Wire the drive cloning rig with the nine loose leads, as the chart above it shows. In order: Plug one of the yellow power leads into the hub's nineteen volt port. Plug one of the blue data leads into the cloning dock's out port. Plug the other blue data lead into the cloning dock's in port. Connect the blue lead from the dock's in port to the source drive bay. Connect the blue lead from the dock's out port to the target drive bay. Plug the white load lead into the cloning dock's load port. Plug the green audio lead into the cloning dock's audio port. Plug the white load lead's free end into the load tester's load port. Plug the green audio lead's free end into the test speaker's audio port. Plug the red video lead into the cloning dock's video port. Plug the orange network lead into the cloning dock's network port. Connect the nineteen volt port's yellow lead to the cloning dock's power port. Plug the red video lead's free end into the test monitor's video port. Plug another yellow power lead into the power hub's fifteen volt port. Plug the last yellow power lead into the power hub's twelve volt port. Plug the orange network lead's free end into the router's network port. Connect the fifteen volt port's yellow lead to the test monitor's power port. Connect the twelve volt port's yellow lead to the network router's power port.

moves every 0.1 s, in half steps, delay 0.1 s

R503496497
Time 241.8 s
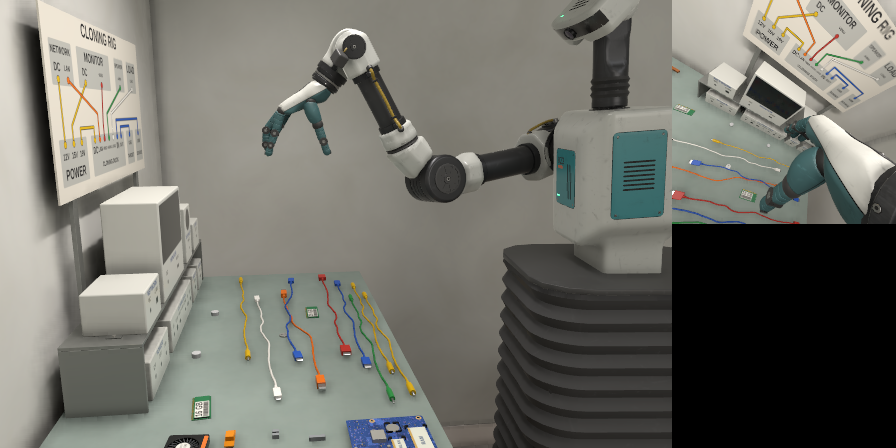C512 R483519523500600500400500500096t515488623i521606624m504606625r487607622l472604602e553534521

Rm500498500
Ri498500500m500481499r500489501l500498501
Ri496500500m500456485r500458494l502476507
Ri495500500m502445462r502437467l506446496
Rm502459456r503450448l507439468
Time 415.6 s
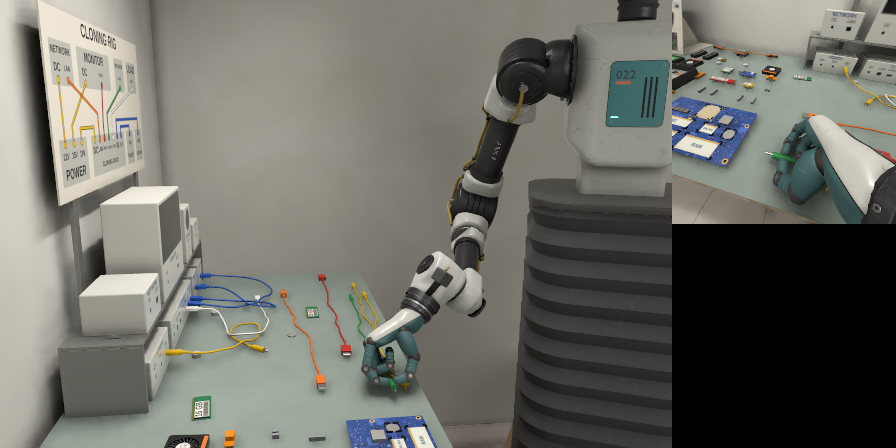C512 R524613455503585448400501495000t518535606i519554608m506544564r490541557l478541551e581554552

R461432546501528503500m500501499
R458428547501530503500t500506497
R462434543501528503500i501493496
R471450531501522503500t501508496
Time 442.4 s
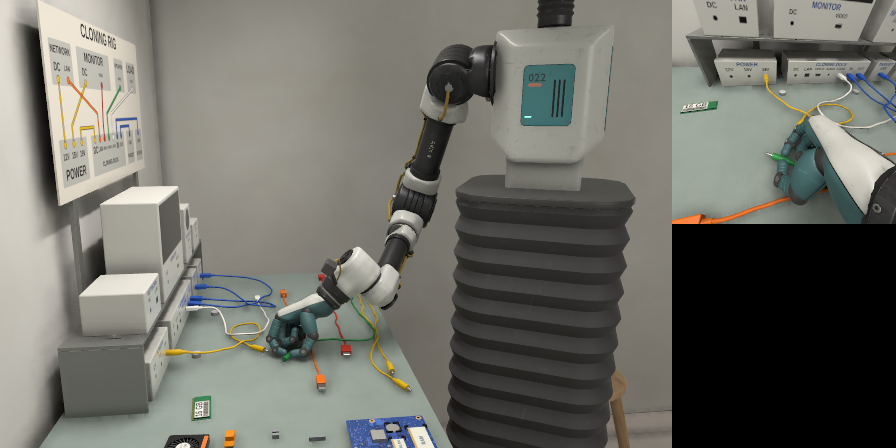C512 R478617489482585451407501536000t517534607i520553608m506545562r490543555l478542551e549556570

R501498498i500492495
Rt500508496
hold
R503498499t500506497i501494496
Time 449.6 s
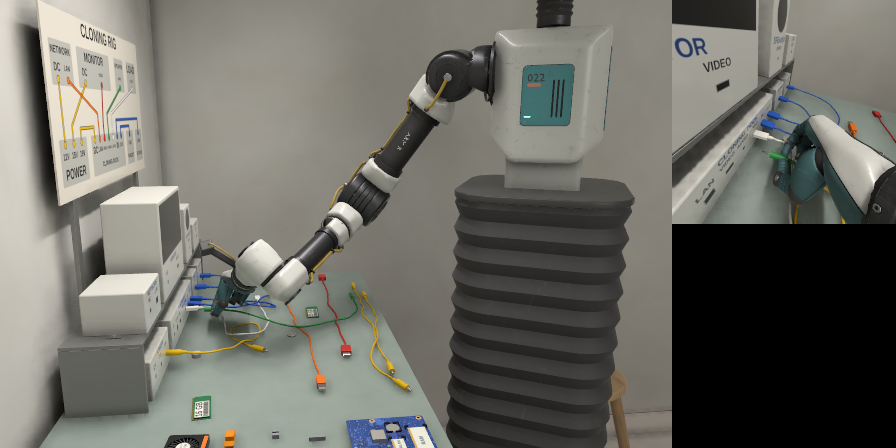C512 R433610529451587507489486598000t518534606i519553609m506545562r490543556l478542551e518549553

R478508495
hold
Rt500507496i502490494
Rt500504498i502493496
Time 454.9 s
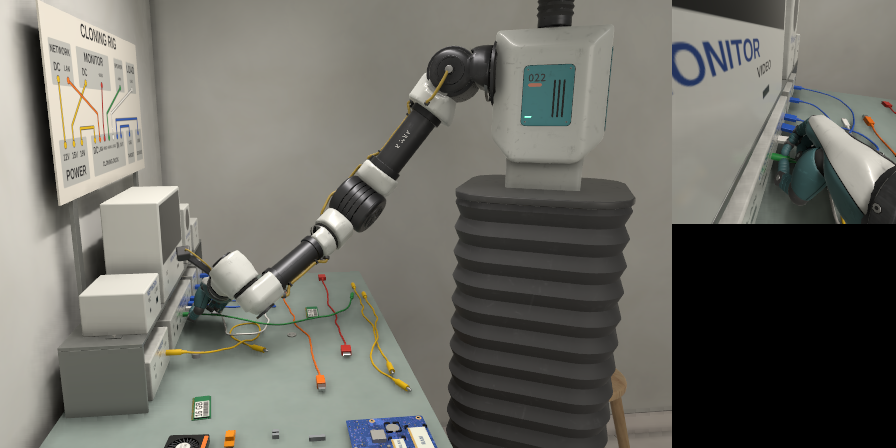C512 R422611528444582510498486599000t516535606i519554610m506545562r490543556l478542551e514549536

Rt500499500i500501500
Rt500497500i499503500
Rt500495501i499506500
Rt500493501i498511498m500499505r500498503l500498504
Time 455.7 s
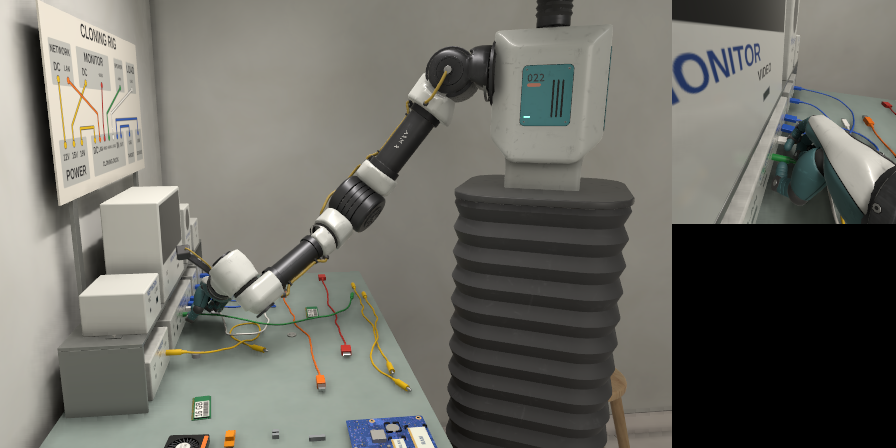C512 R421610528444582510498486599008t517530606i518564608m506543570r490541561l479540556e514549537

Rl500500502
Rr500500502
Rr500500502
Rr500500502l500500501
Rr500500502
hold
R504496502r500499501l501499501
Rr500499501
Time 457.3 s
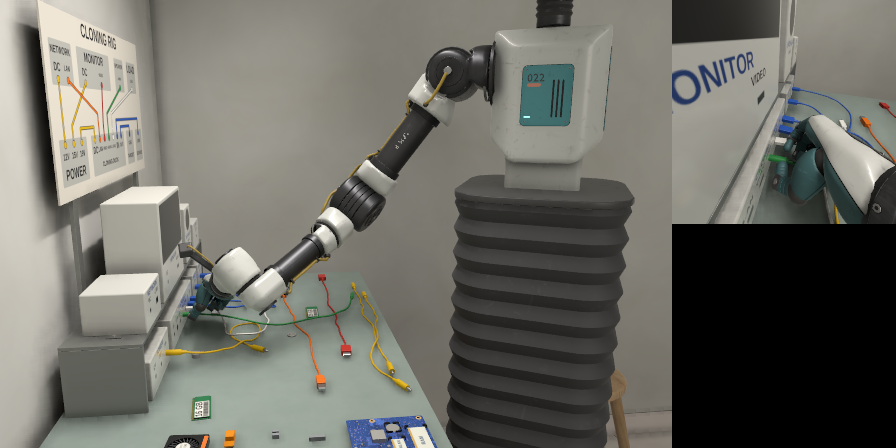C512 R423609528444582510498486599007t517531606i518563608m506543574r490540566l479539560e515550540

R551472507496502494500
R560474506494502493500
R554476506496502494500
R541482505498500495500
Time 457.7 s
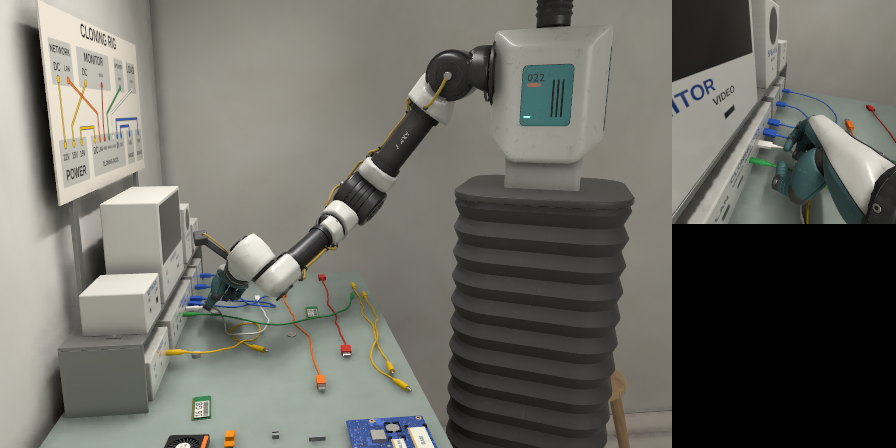C512 R432604529446584509499489599007t517531606i518563608m506543574r490540566l479539560e516548552

R522488501
R509494499499500497500
hold
hold
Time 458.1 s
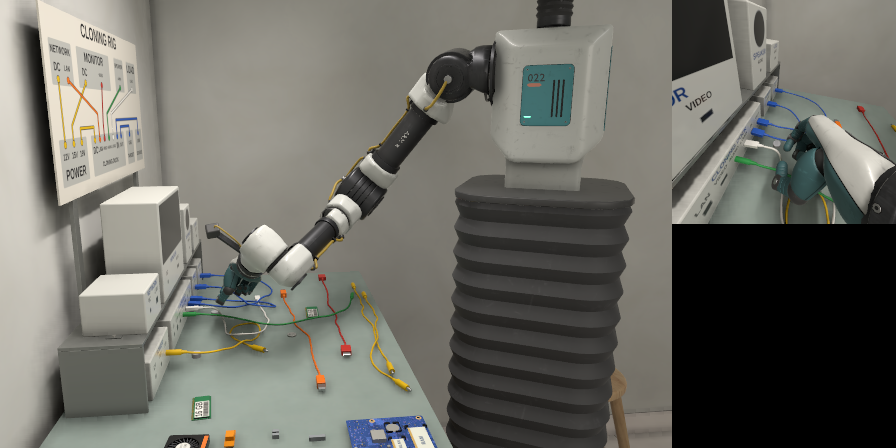C512 R438602530448585508498490599007t517531606i518563608m506543574r490540566l479539560e517547557

hold
R506496485504466502500
R511498470506430501500
R523496457509410499500
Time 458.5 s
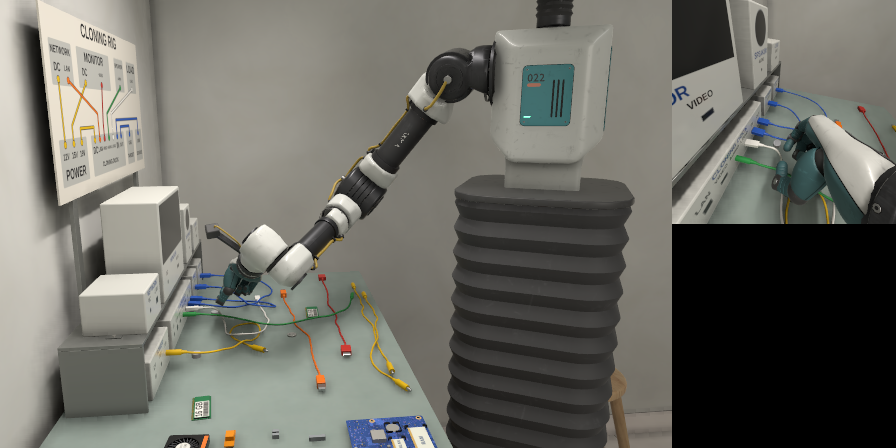C512 R438602529448585505493490599007t517531606i518563608m506543574r490540566l479539560e517546559

R531492452512406498500
R539488445516406498500
R545488441520406500500
R548488440523408503500
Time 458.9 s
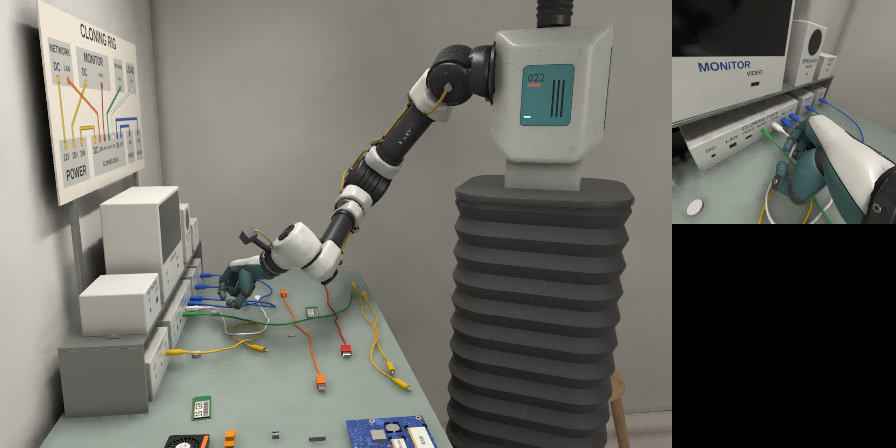C512 R443601520453587481437483576007t517531606i518563608m506543574r490540566l479539560e522541575

R549488441526408505500
R549490443530408506500
R544492447529416508500
R528494464519442506500
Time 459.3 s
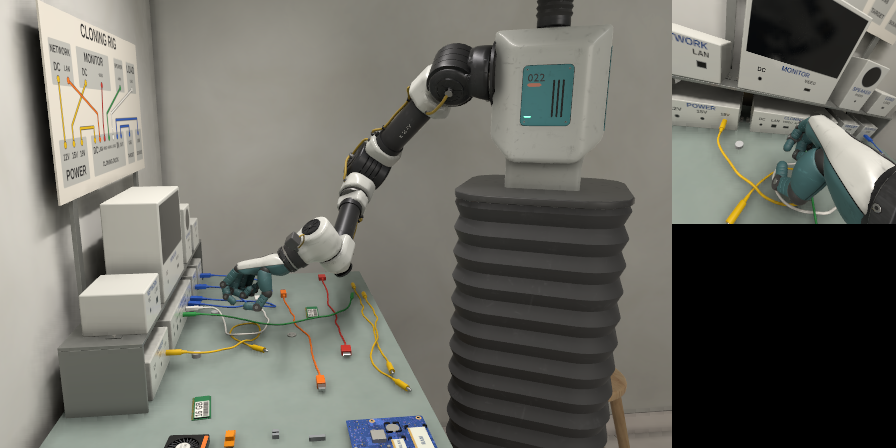C512 R453600509466590472407472523007t517531606i518563608m506543574r490540566l479539560e522533584

R512496481
hold
hold
hold
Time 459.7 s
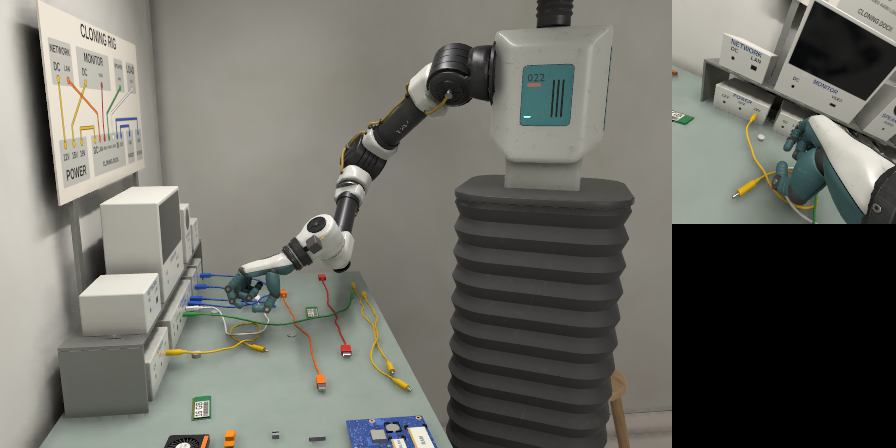C512 R457599504471591472405468497007t517531606i518563608m506543574r490540566l479539560e520529586

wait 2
R499498497
hold
R500498496
hold
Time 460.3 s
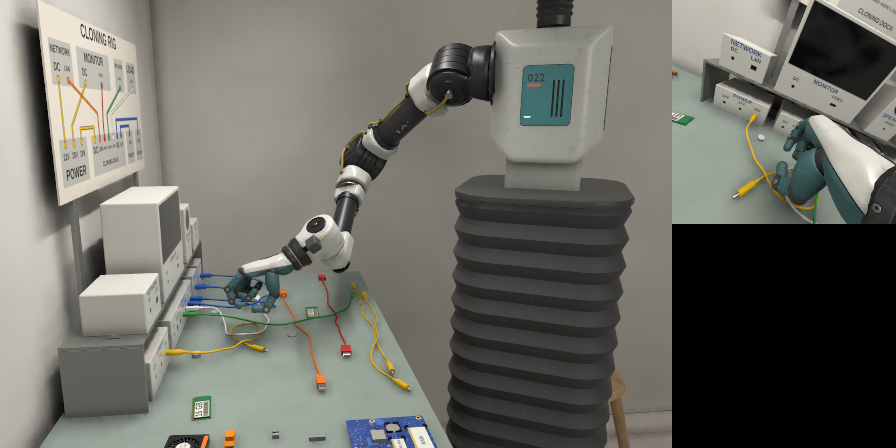C512 R456599504471591472405468497007t517531606i518563608m506543574r490540566l479539560e520529586

hold
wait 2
R501496492504496502500
R500492485505488504500
R498490473508478508500
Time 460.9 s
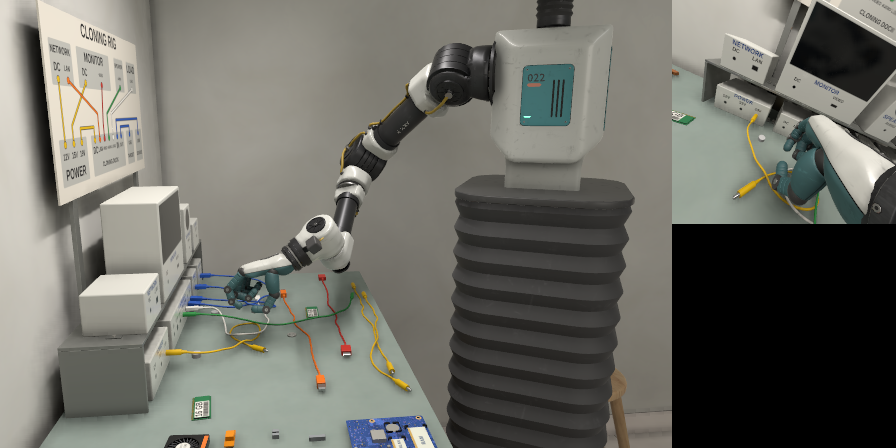C512 R456599504470591472405468495007t517531606i518563608m506543574r490540566l479539560e520529586

R497488466511468509500
R499484456516458513500
R502484451522448516500
R505486448524442519500
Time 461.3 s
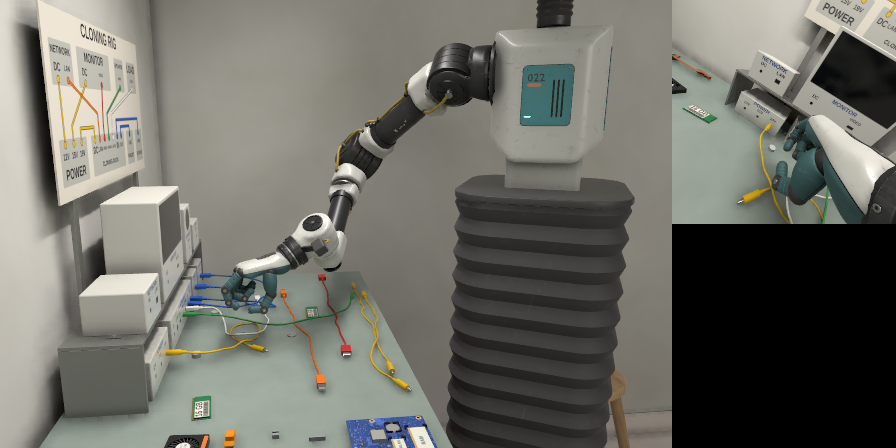C512 R456597497470592473412463471007t517531606i518563608m506543574r490540566l479539560e517528585

R510486446529434523500
R516490448533428525500
R520494454538422527500
R521500461541418531500
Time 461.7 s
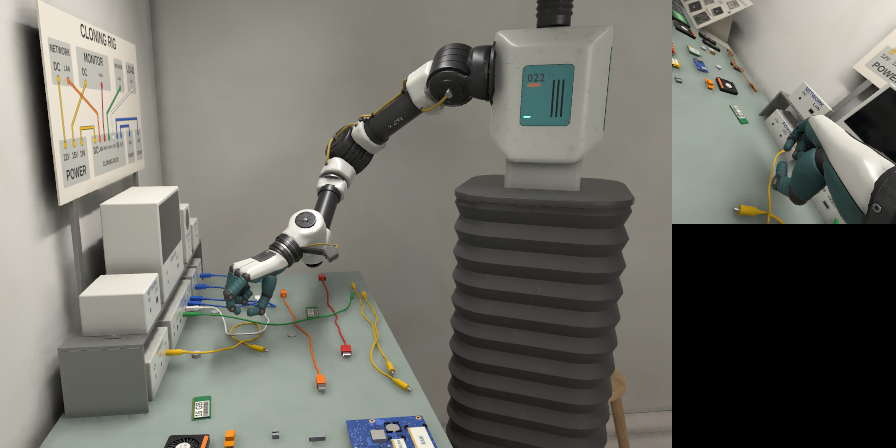C512 R458595488467592478441461429007t517531606i518563608m506543574r490540566l479539560e511524582

R522504470545414532500
R520512485549414532500
R518516499551412533500
R512518512554412532500
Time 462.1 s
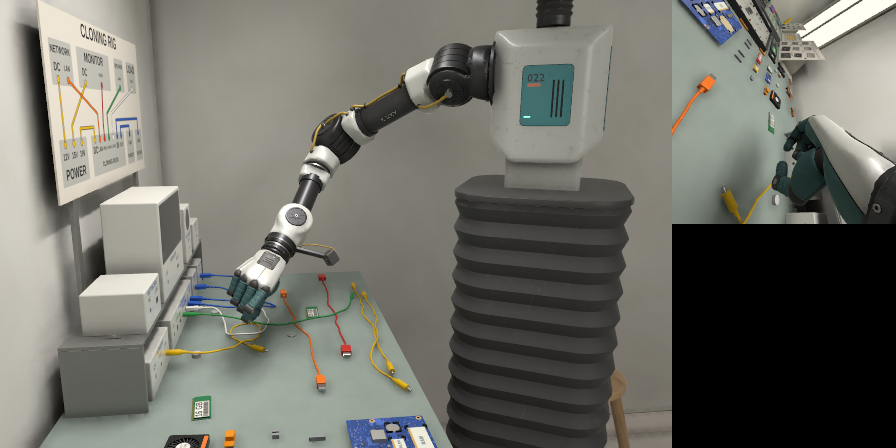C512 R461597484457589484498481402007t517531606i518563608m506543574r490540566l479539560e503517579

R507516525555414530500
R496514540555418528500
R489512550554424526500
R480506557554430521500
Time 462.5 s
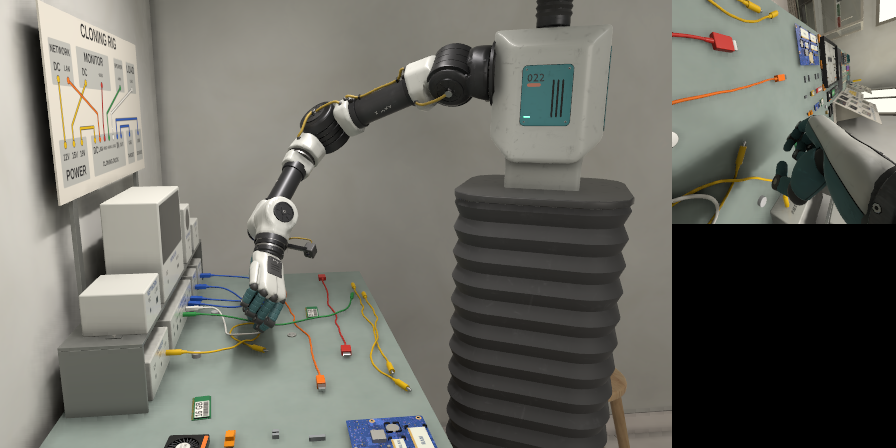C512 R461601490447584488552521417007t517531606i518563608m506543574r490540566l479539560e497510574

R474500561553436518500
R471494562548442514500
R469490561545450511500
R469486556540458508500
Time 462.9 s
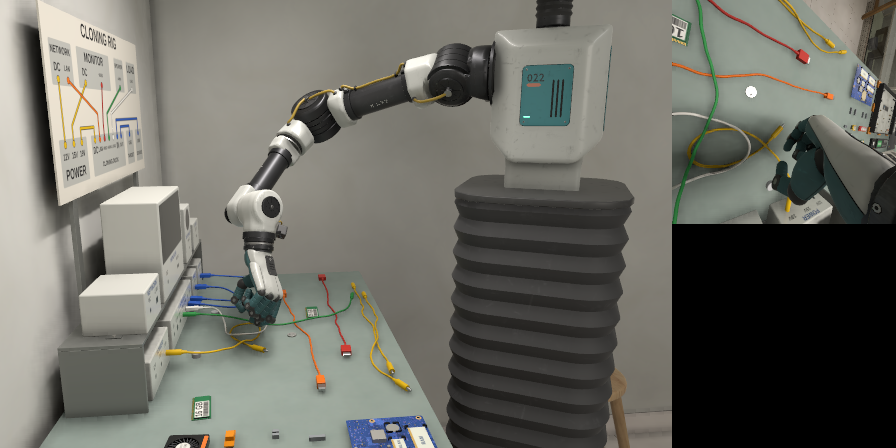C512 R455601502441580491575551458007t517531606i518563608m506543574r490540566l479539560e492503570

R472484549536466507500
R479484539528474506500
R483484530522480505500
R489488519514488502500
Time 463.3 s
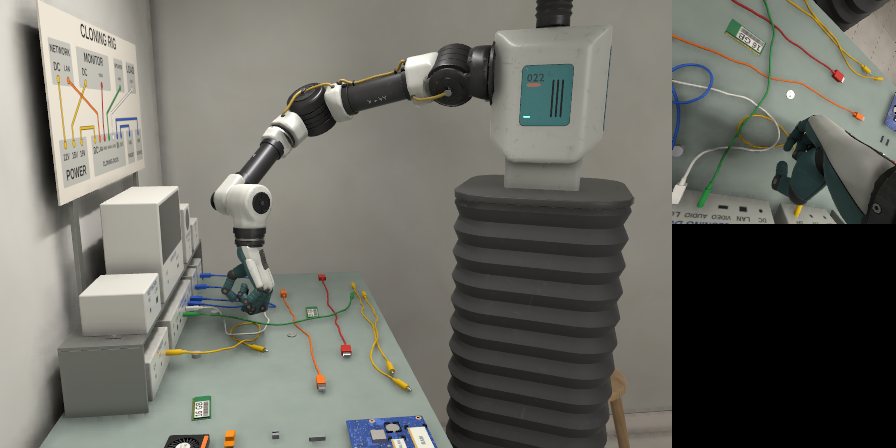C512 R449599511438579495579561488007t517531606i518563608m506543574r490540566l479539560e489499567

R496490509508494501500
R501494503
hold
hold
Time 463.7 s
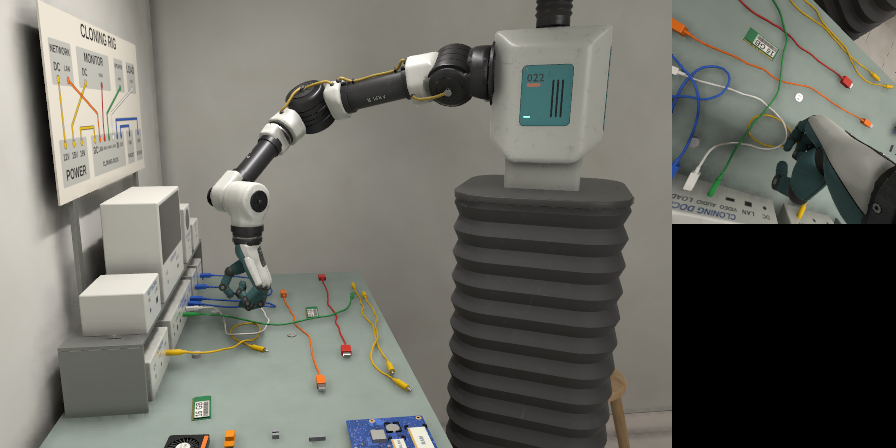C512 R448598513438578496578562494007t517531606i518563608m506543574r490540566l479539560e489498566

hold
hold
R504496500
R506496502
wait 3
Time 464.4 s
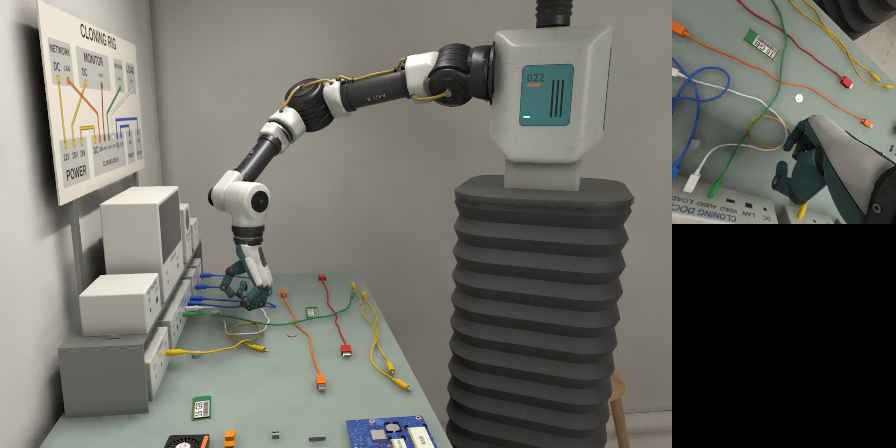C512 R449598514438578496578562494007t517531606i518563608m506543574r490540566l479539560e488496566

R498496534519484495500t500498500i500501499
R495498572540468493500
R494500600551462487500i500501500
R495500609552466485500
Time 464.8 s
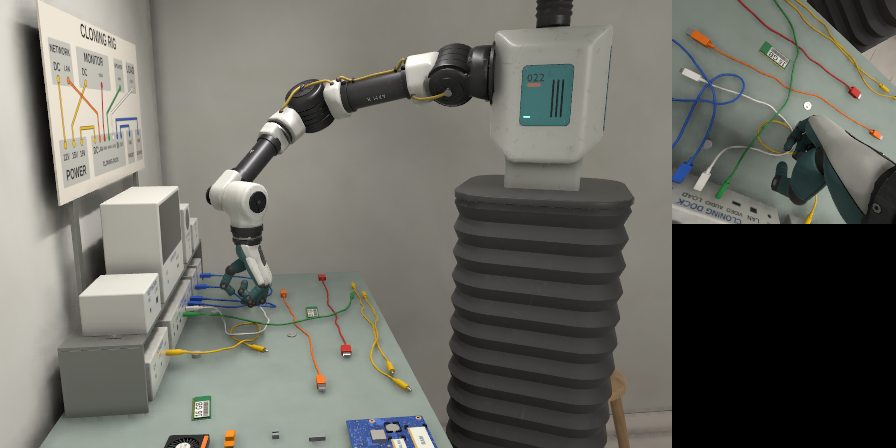C512 R448598520440580499580560509009t517530606i518564607m506543574r490540566l479539560e489497566

R499500615551474478500
R503498615550480476500
R512498614548488470500
R522498612547492468500
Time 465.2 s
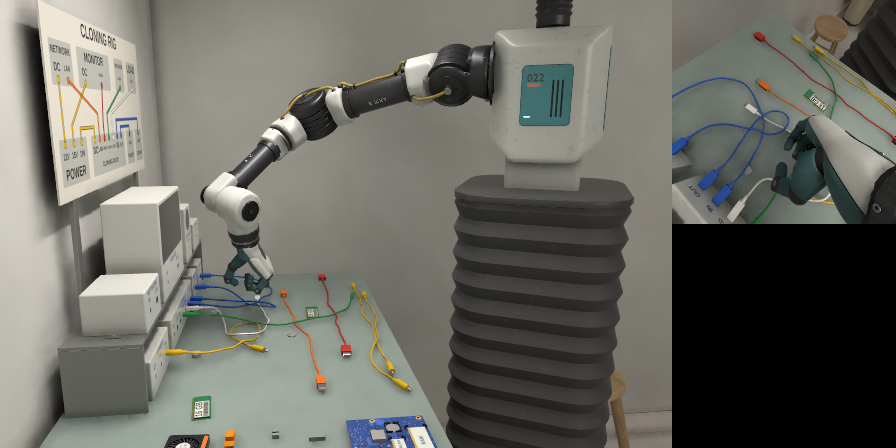C512 R447600542449585516581541542010t517529606i518564608m506543574r490540566l479539560e490502567

R534498608544498462500
R541498598541502461500
R530502563522502470500
R512512529502502481500
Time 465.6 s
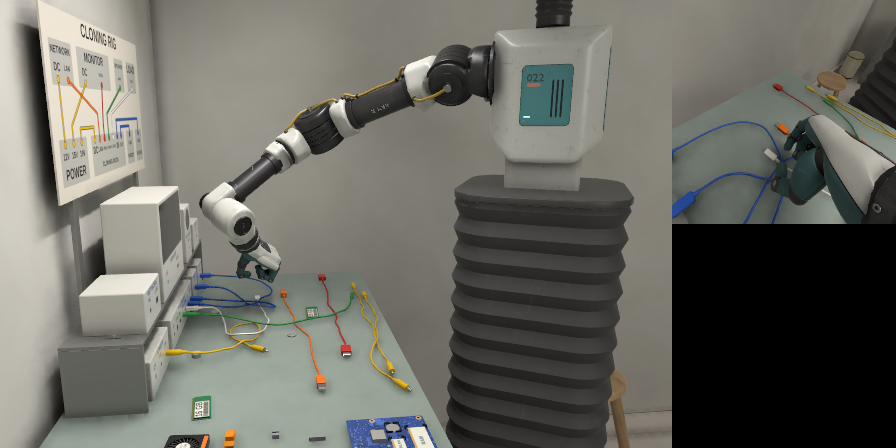C512 R453600564469587539585507552010t517529606i518564608m506543574r490540566l479539560e494511568

R495530507492500492500
R490548502493500495500
R491548501
R494536499
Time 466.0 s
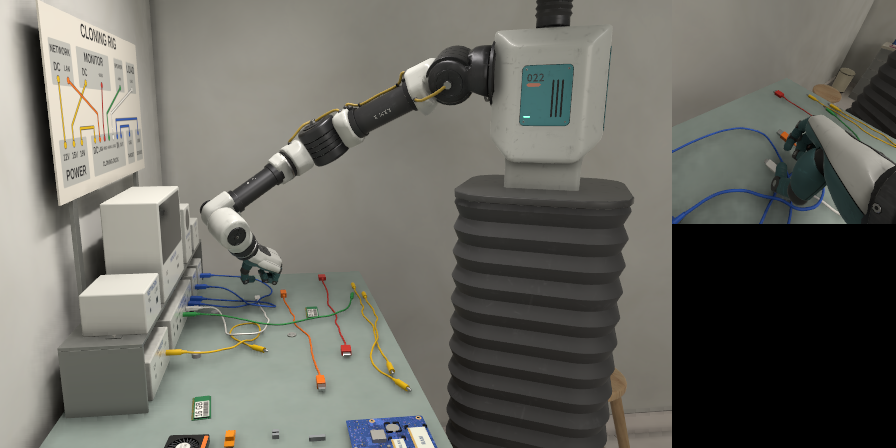C512 R453606568477590538586500551010t517529606i518564608m506543574r490540566l479539560e496518566

R498518499
hold
hold
hold
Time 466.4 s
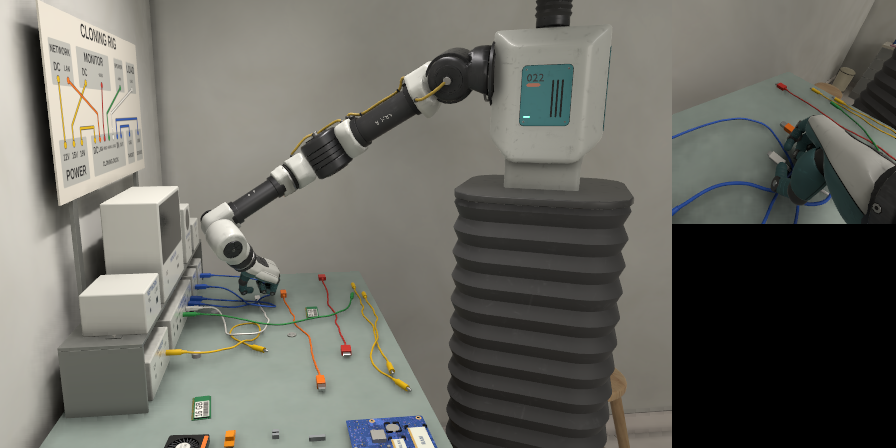C512 R452612568478590538586499551010t517529606i518564608m506543574r490540566l479539560e498524562

hold
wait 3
R500502504496502498500i500501500
R499508513493504497500
R498514514491506496500
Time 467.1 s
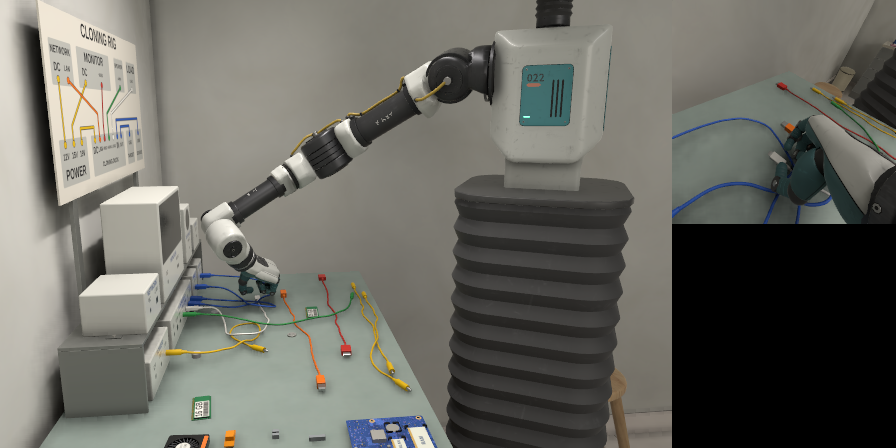C512 R452612569479590537586500551010t517529606i518565608m506543574r490540566l479539560e498524562

R498516514493506497500
R501514509494504498500
R503512503
R503510499
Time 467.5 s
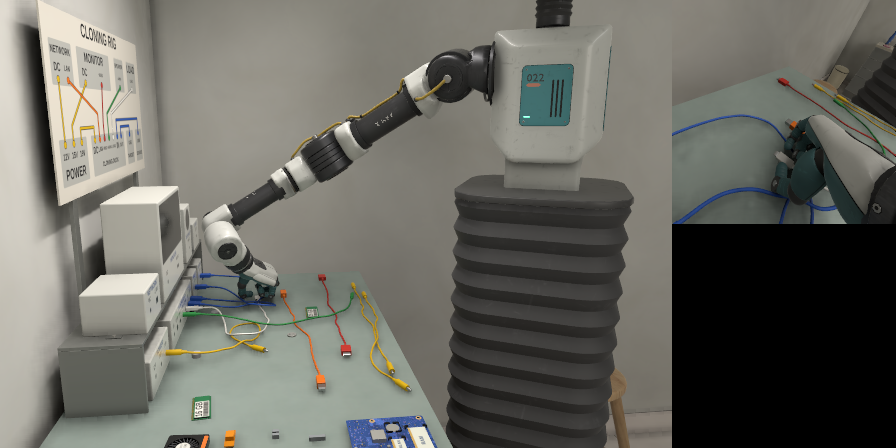C512 R451616571482593533588500548010t517529606i518565608m506543574r490540566l479539560e498526560

R503508497
hold
hold
hold
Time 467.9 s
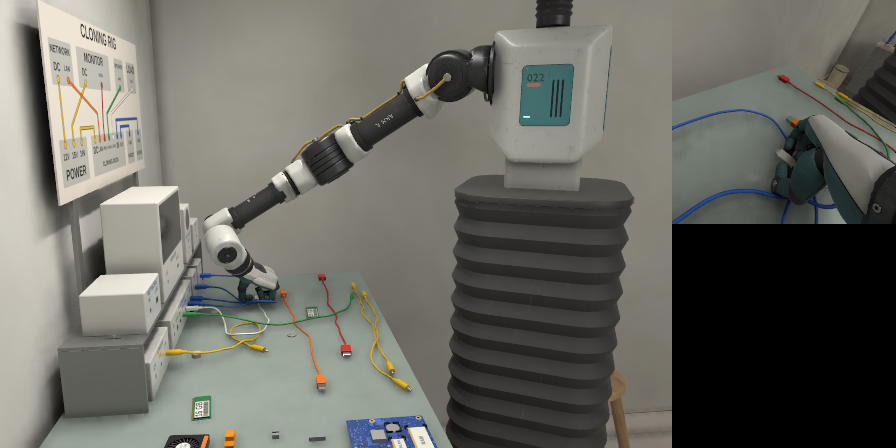C512 R451618571482593533588500548010t517529606i518565608m506543574r490540566l479539560e498527558

Rt500505500i500495500
hold
Ri500495500
Ri501494499
hold
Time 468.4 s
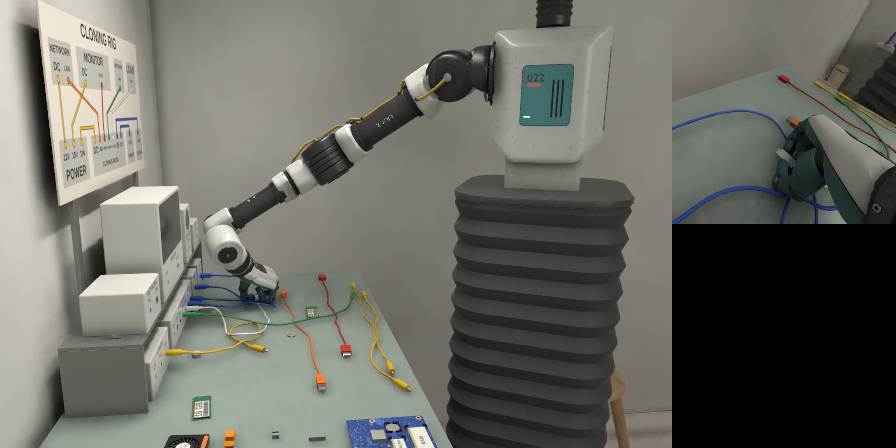C512 R451618571482593533588500548004t518534606i518562608m506543574r490540566l479539560e498527558

Rt500497500i500498499
Rt500502498i500496498m500500499r500500499l500501499
Rt500505497i501493496m500500497r500500497l500500497
Rt501507497i502492496l501500497
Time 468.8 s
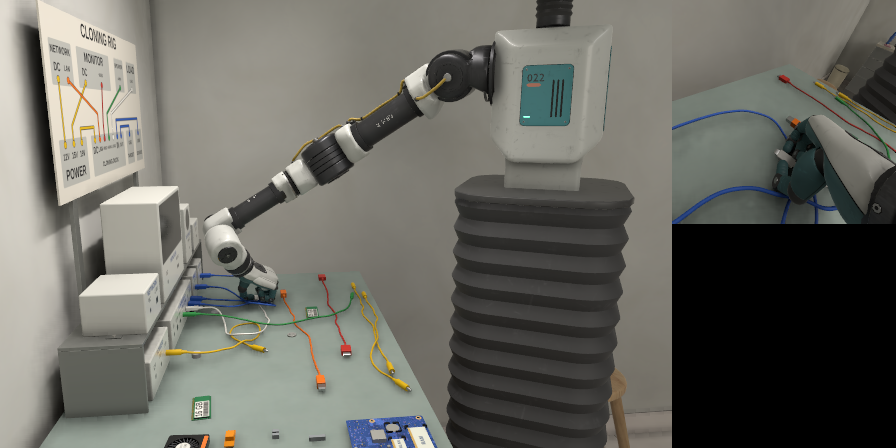C512 R451618571482593533588500548003t517533606i518559608m507543573r490540565l479539559e498527558

R503496499t501507497m500500497r500500497l501500497
Ri501492497m500500497r500500497l501501497
Rm500500497r500500497
Ri501492496m500500497r500500497l500500498
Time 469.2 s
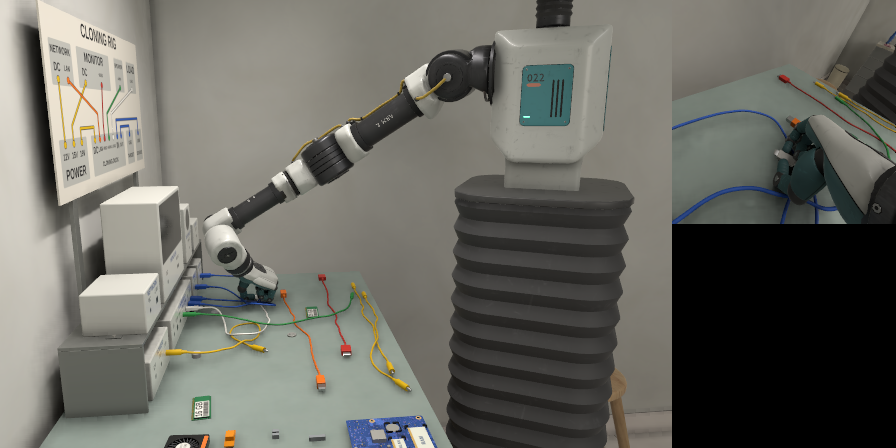C512 R451618571482593533588500548002t517534605i518558608m507543569r490540561l479540555e498527558

Rt501507497i502492496m500500497r500500497l500500498
hold
Rm500500497r500501498l500501498
R499494506500496500500
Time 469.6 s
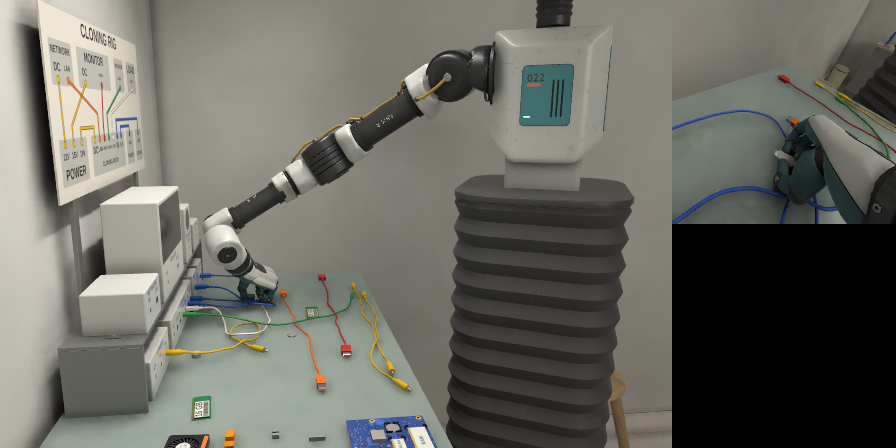C512 R451618571482593533588500548002t518534606i519558608m507543566r491540558l479540553e498527558

R493490517500492500500
R487488529500484500500t501508497i501492496m500501499r499501499l500501499
R486490533500478500500
R485494535500470500500
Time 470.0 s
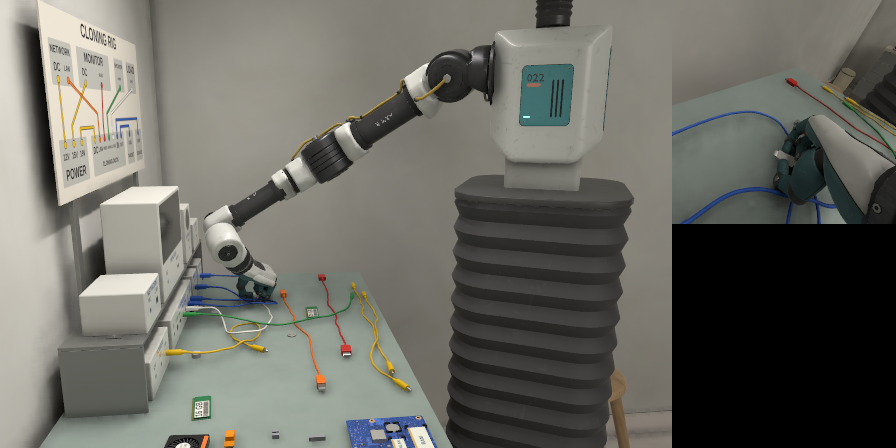C512 R449617575480593531584500554002t517534606i519558608m507544564r490541557l479541551e498526559

R484496532500466500500m500501499r500502499
R481494529500464500500
R478494525499462502500
R479498524499466502500
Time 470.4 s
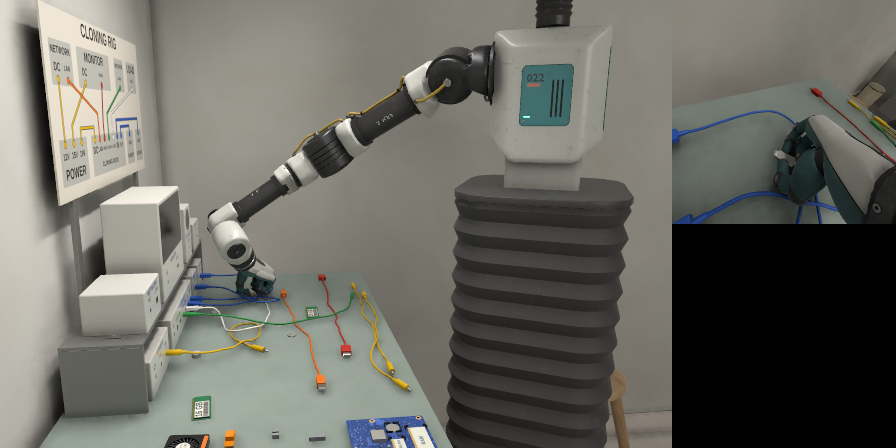C512 R445617581473593526570500572002t517534606i519558608m507545563r490543556l478541551e498523565

R482502521500474500500t501507497
R488500512500484500500t500503498i500496498
Rt500499500i500501500
R500494500502498501500t500497500i500503500
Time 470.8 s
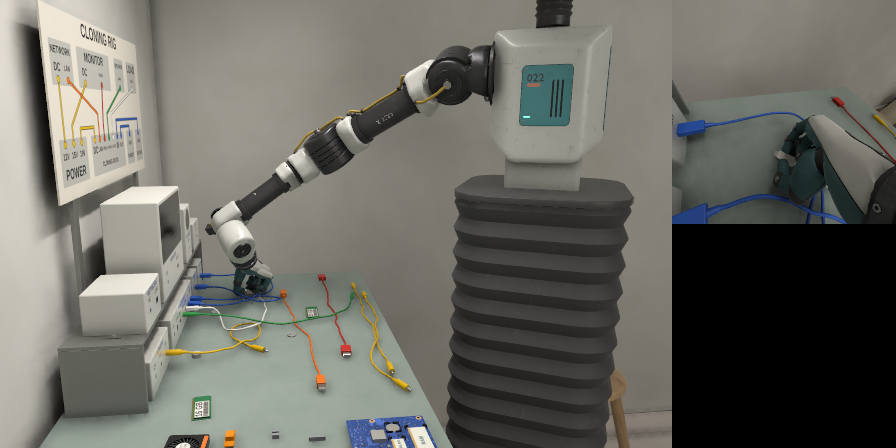C512 R441618585470593521557500582002t517534606i519558608m507545563r490543556l478541551e499522568

Rt500495502i500505500
R503496499t500492501i499508499m500499504r500499502l500499502
Rt500496500i499506499m500498507r500498506l500498505
Ri499503499m500498507r500499505l500499504
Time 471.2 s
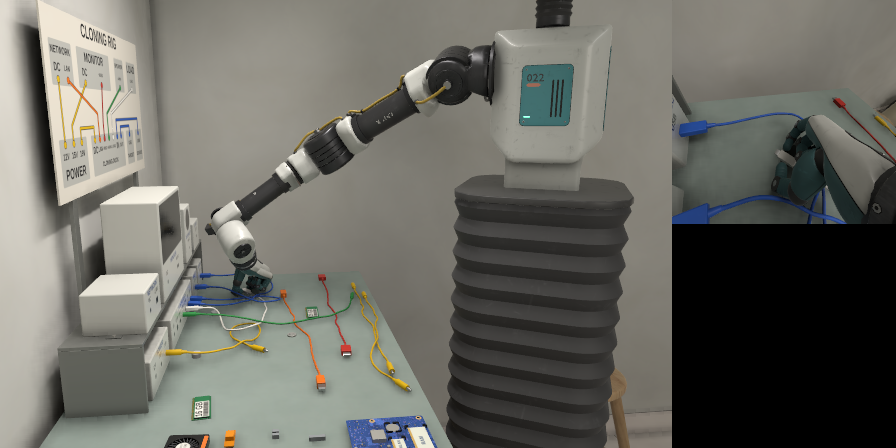C512 R441618585469593522557500582012t517528607i519565608m507544565r490542557l478541552e499522568

Ri499500500m500500506r500499503
Rm500501505r500500502l501499503
Rr500500502
Rr500500502l501499503
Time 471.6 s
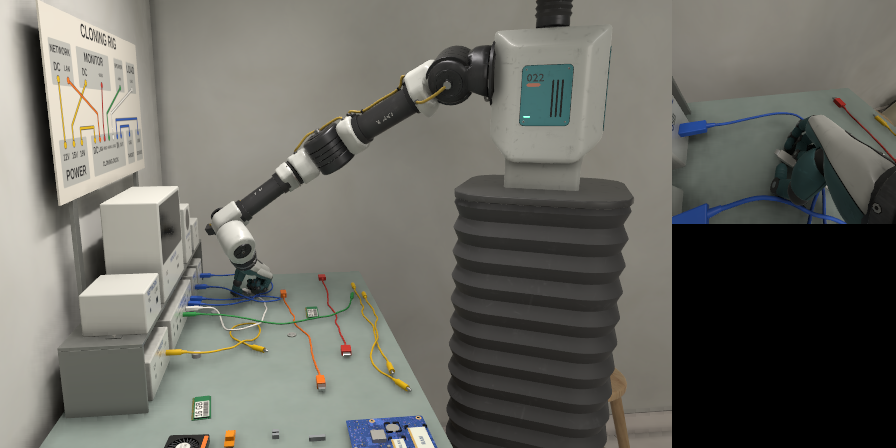C512 R441618585469593521557500582013t517527606i517566608m507544573r490541562l479539557e499522568

Rr500500502
Rr500500502
Rl500500501
Rr500499501
Rr500499501
hold
R502494496
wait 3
R505494493501512498500
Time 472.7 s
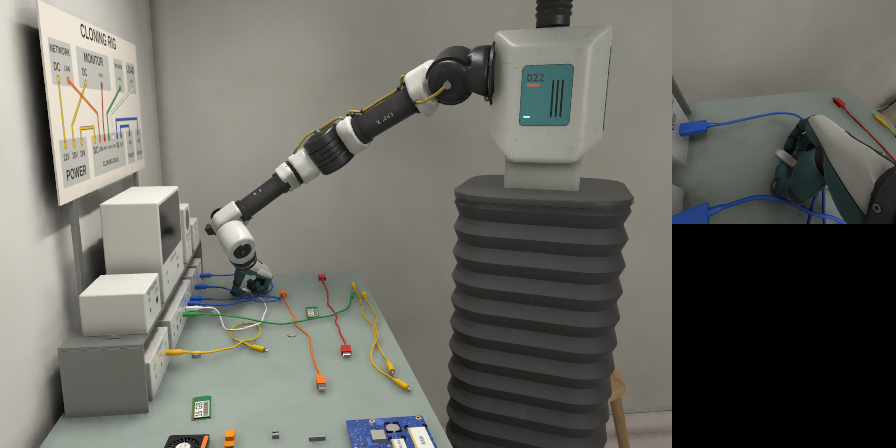C512 R441618585469593521557500582013t517527606i517566608m507544574r490540566l479539559e499522567

R507494490503524497500
R508494486503530497500
R510496487505530498500
R508496491505526498500
